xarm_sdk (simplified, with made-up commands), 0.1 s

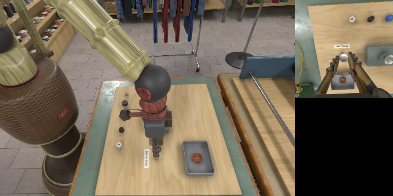R 726 -49 76, 1 0 -100, -42 91 0, 32. Camera 864 -332 623, -34 62 -71, 90 43 -6
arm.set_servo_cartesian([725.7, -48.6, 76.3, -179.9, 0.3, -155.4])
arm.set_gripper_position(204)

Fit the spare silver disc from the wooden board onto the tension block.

arm.set_servo_cartesian([714.3, -18.1, 103.5, -179.9, 0.2, -155.4])
arm.set_gripper_position(159)
